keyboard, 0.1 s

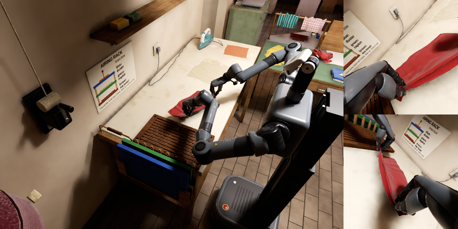R 311 961 1226, -3 100 0, -100 -3 6, 0, tips 16 37 125, 24 50 125, 6 49 125, -13 47 121. L 122 965 1045, -1 100 2, 71 2 -70, 0, tips 16 -38 124, 24 -51 125, 6 -49 125, -13 -48 121. Base. Camera 1885, 0 69 73, 100 0 0

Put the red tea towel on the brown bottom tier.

R> a3 r9 w2 L> a3 r9 w2
